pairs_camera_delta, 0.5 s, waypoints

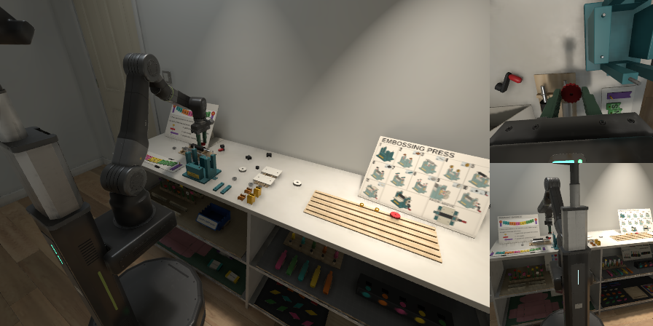R -249 -119 1295, -1 88 48, -52 41 -75, 37. Base. Camera 654, 1 -87 -49

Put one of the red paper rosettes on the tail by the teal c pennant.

position x=-191 y=-19 z=+71 rotation rx=+0.2 ry=-0.2 rz=+0.3 grip=-37
